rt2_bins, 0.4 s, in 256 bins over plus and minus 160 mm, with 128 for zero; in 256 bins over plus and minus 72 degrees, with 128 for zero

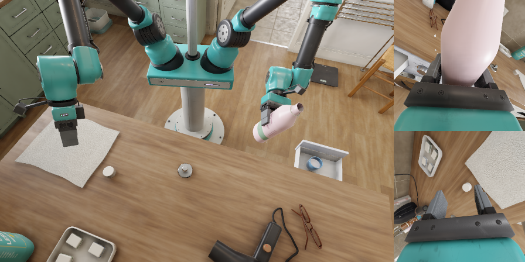R 703 -295 367, 57 -2 -82, -69 -55 -47, 58. L 559 345 293, 97 -11 -20, -4 -95 32, 62. Camera 982 107 913, -52 -4 -86, -8 100 0

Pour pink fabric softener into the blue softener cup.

0 128 128 128 128 128 128 97 140 61 156 135 124 114 113
